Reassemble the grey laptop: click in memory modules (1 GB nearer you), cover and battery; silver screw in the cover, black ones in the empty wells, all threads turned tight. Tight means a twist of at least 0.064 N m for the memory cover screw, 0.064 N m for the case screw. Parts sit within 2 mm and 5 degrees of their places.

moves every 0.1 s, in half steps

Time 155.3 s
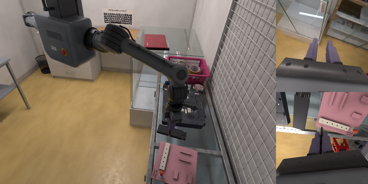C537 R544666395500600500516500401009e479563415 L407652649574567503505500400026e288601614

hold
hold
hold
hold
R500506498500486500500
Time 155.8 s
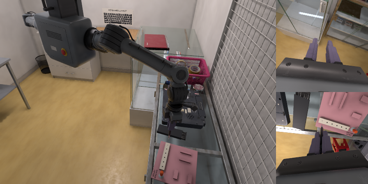C537 R544666394500600500516500401009e479563415 L407652649574567503504500400026e288601614

R499514494500474500500
R499520494500472500500
R499524496500474500500
R499532496500478500500
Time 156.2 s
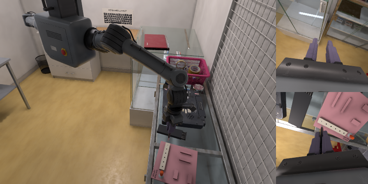C537 R544670394500600500533500406009e481563415 L407652649574567503504500400026e288601614

R499536496500482500500
R500524498
R500508500
hold
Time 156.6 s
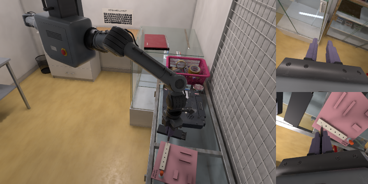C537 R544676393500600500543500410009e483566415 L407652649574567503504500400026e288601614

hold
hold
R503498505
R504498509
R504500507
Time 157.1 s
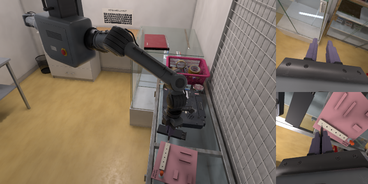C537 R544675394500600500543500410009e483565415 L407652649574567503505500400026e288601614

hold
hold
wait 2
R500508500
R501514498
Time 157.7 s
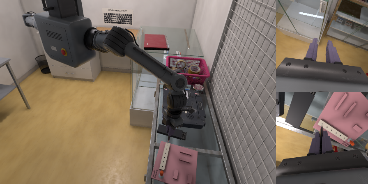C537 R545676394500600500543500410009e483566415 L407652649574567503505500400026e288601614

R501514498
R500510498
R498508500
R500506500
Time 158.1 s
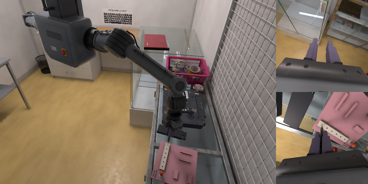C537 R545679394500600500543500410009e484567415 L407652649574567503505500400026e288601614

R500504500
hold
hold
R500496500
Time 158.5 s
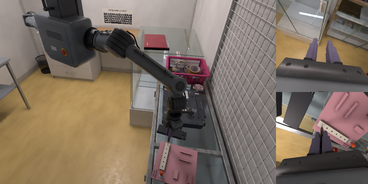C537 R545679394500600500543500410009e484567415 L407652649574567503505500400026e288601614

R501488504500498500500
R513476521500494500500e499492502
R526466541500492500500
R540462564500488500500
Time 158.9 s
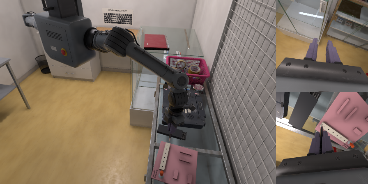C537 R548674399500600500546500411009e484565416 L407652649574567503505500400026e288601614

R550462578500484500500
R554474586500482500500
R557486589500482500500
R557496591500480500500e549512523
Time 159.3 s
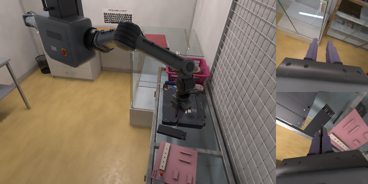C537 R558668415500600500556500417009e493562421 L407652649574567503504500400026e288601614

R557500591502480500500e551516525
R557500591500482500500e554518528
R557500591500482500500e558522533
R557500591500480500500e559524537
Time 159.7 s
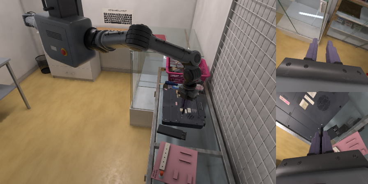C537 R570668435500600500568500426009e505566428 L407652649574567503504500400026e288601614

R557500589500480500500e557528540
R559500589500482500500e558536543
R559500591500482500500
R556500587500480498500e556538554
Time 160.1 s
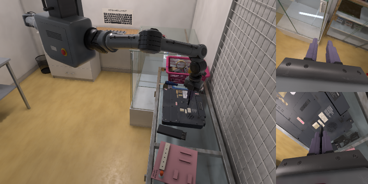C537 R583668456500600500578500437009e518574438 L407652649574567503505500400026e288601614

R553502584500480498500e553544557
R541504568500486500500e542554547
R530508548502492500500e528554532
R519506528e517540520
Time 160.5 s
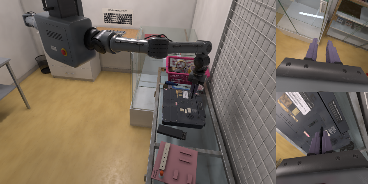C537 R594669473500600500585500448009e527585448 L407652649574567503505500400026e288601614

R507502511500498500500e506514509
hold
hold
hold
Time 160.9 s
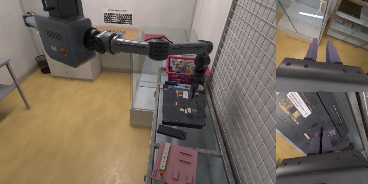C537 R595669474500600500586500448009e528587449 L407652649574567503505500400026e288601614

hold
R500502500
R500508500
R500516500
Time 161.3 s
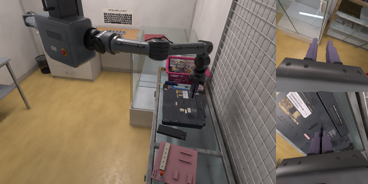C537 R595670474500600500586500449009e528588449 L407652649574567503505500400026e288601614

R500516500e500500500
R502512500e500492502
hold
hold
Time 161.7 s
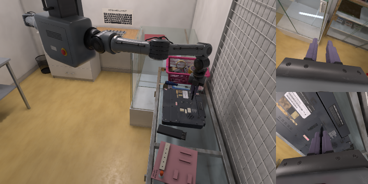C537 R595673474500600500586500448009e528587450 L407652649574567503504500400026e288600614

hold
hold
hold
hold
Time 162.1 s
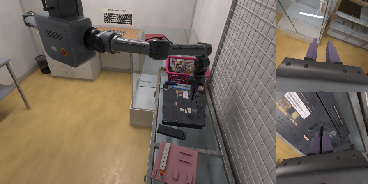C537 R595673474500600500586500448009e528587450 L407652649574567503504500400026e288600614

hold
R502500501e500498502
R504500501e501494504
R504500501e501494504
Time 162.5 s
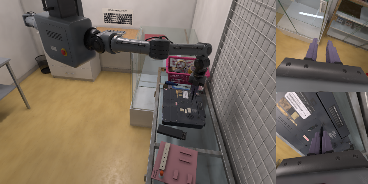C537 R595673475500600500586500448009e529587450 L407652649574567503505500400026e288601614

Re500496502
hold
hold
R498500499e498490499
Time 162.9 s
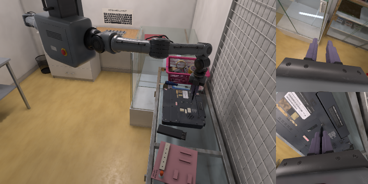C537 R596673475500600500586500448009e529586451 L407652649574567503504500400026e288601614

R496500499e498484500
R496498499e498486499
Re497492497
hold
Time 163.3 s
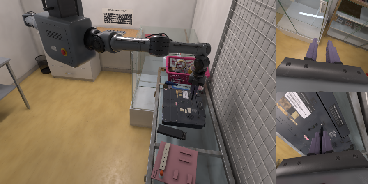C537 R595672474500600500586500448009e528583450 L407652649574567503504500400026e288600614

hold
hold
R500502500
R498504500e501492504
R498504500
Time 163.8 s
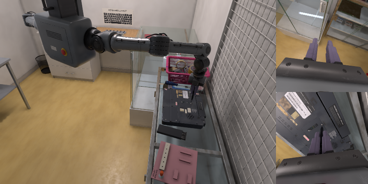C537 R595673474500600500586500448009e528583451 L407652649574567503505500400026e288600614

hold
hold
R498504500500546500500e499484504
R498504500500592500500e499480506
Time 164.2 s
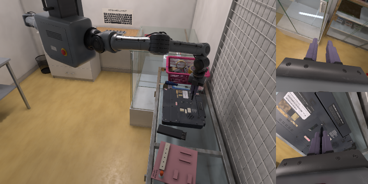C537 R595673474500600500577500437009e528581451 L407652649574567503504500400026e288601614

R498504500500604500500e499488502
R498504500500606500500e500498502
R498504500500606500500e500502500
R498504500500606500500e500500500
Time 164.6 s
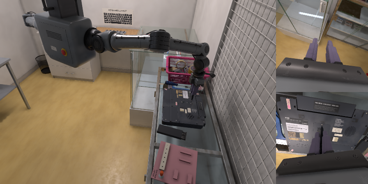C537 R595673475500600500508500400009e528579452 L407652649574567503505500400026e288601614

R500504500500608500500e500500500
R500504500500608500500e503502503
R500504500500606500500e502506501
R500504500500606500500e500502500
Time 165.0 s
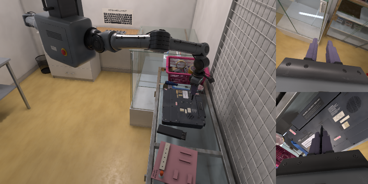C537 R595673475500600500433500426009e528579452 L407652649574567503505500400026e288601614

R500504500500608500500e500498502
R500504500498606500500e500500502
R498504500498606500500e503504503
R500504498500608500500e500502500
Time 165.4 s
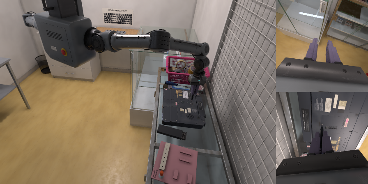C537 R595673475500600500400500499009e528579452 L407652649574567503505500400026e288601614

R500504498500606500500e500502500
R498504499500606500500e502506500
R498504499500608500500e502506500
R498504499500606502500e500500502
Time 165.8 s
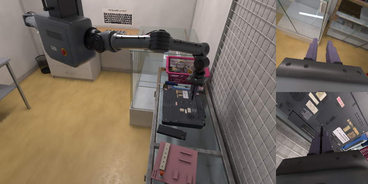C537 R595673475500600500431500572009e528579452 L407652649574567503504500400026e288600614

R498504499500606502500e501496504
R498504500500608500500e500502498
R498504500500606500500e499506496
R498504499500606502500
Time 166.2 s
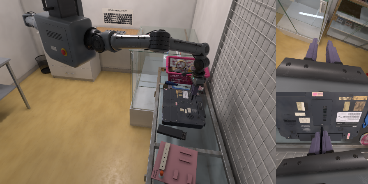C537 R595673475500600500506500600009e528579452 L407652649574567503504500400026e288601614

R498504499500606502500e501514498
R498504500500600500500
R498504500500562500500
hold
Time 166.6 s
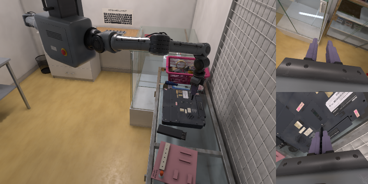C537 R595673474500600500566500575009e528583451 L407652649574567503504500400026e288601614

hold
R498504500500500500500
hold
hold
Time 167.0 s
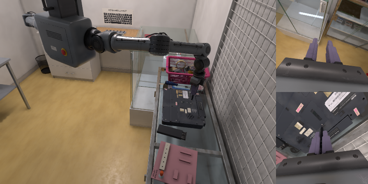C537 R595673474500600500568500574009e528583451 L407652649574567503505500400026e288601614

R500500500
R500496500500492500500
R500494502500456500500e499478506
R502496501500416500500
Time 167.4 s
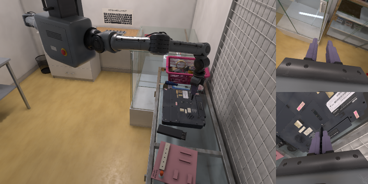C537 R595672475500600500556500583009e528581451 L407652649574567503504500400026e288600614

R502500500500400500500
R500500500500398500500
R500498500500398500500e500466518
R500500500500398500500
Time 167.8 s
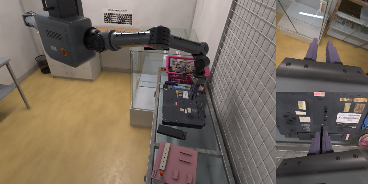C537 R595672475500600500491500600009e528574455 L407652649574567503504500400026e288600614

R500500502500398500500
R500500502500398500500
R498500500500396500500e500466527
R500500500500398500500
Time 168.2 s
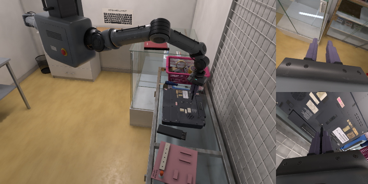C537 R595672475500600500417500555009e528567459 L407652649574567503505500400026e288600614

R500498500500398500500
R500500500500398500500
R500500500500398500500
R500500500500398500500
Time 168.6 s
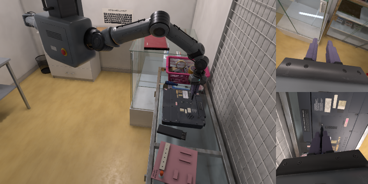C537 R595672475500600500402500480009e528562465 L407652649574567503505500400026e288600614

R500498500500398500500
R498500500500398500500e498478535
R500500498500398500500
R500500498500398500500
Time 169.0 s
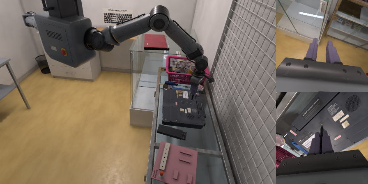C537 R595672475500600499446499416009e528557473 L407652649574567503505500400026e288601614

R500500500502398500500
R500500500502398500500
R500498500500396500500
R502498500500398500500
